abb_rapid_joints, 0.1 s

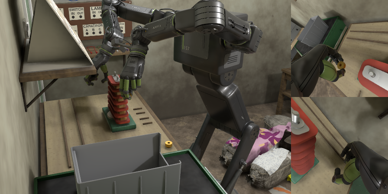R joints 112 54 -121 123 55 -63 82, 472 -215 125, 0 -1 -100, 100 -3 0, 23, tips 17 20 106, 17 73 107, 6 44 74, -10 40 66, -22 39 59. L joints 114 14 -113 104 77 -87 121, 486 49 171, 0 0 -100, -84 -55 0, 18, tips 15 -31 123, 23 -65 125, 6 -63 124, -10 -43 56, -22 -42 51. Torso joints 465. Base. Camera 1092 956 630, -55 -73 -40, -80 61 -1
T_ROB_R: MoveAbsJ [112.4,54.5,-121.2,123.4,55.4,-62.7,81.8], vmax, fine, tool0;
T_ROB_R: g_MoveTo 22.7;
T_ROB_R: Set_thumb [16.6,20.4,106.0];
T_ROB_R: Set_index [16.6,72.6,107.3];
T_ROB_R: Set_middle [6.3,43.5,74.1];
T_ROB_R: Set_ring [-10.2,40.0,66.0];
T_ROB_R: Set_little [-21.5,39.4,59.5];
T_ROB_L: MoveAbsJ [114.3,13.9,-112.9,103.7,77.2,-87.3,121.4], vmax, fine, tool0;
T_ROB_L: g_MoveTo 17.9;
T_ROB_L: Set_thumb [14.9,-31.2,123.5];
T_ROB_L: Set_index [23.2,-65.1,124.7];
T_ROB_L: Set_middle [6.2,-63.1,124.3];
T_ROB_L: Set_ring [-10.1,-43.4,55.6];
T_ROB_L: Set_little [-21.9,-42.0,50.8];
Set_torso [464.7];
Set_base [0.0,0.0,0.0];

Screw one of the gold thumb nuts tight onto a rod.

T_ROB_R: MoveAbsJ [111.5,55.9,-121.7,122.9,53.8,-60.2,79.5], vmax, fine, tool0;
T_ROB_R: g_MoveTo 23.2;
T_ROB_R: Set_thumb [16.3,20.3,106.0];
T_ROB_R: Set_index [16.8,72.9,107.1];
T_ROB_R: Set_middle [6.3,43.5,73.5];
T_ROB_R: Set_ring [-10.3,39.9,65.9];
T_ROB_R: Set_little [-20.9,38.7,58.9];
T_ROB_L: MoveAbsJ [116.4,7.6,-108.8,95.6,85.1,-95.4,125.4], vmax, fine, tool0;
T_ROB_L: g_MoveTo 2.9;
T_ROB_L: Set_thumb [16.5,-48.2,118.1];
T_ROB_L: Set_index [21.9,-56.0,121.9];
T_ROB_L: Set_middle [5.9,-55.4,121.4];
T_ROB_L: Set_ring [-10.3,-43.7,55.4];
T_ROB_L: Set_little [-21.4,-41.6,51.0];
Set_base [0.0,0.2,0.0];
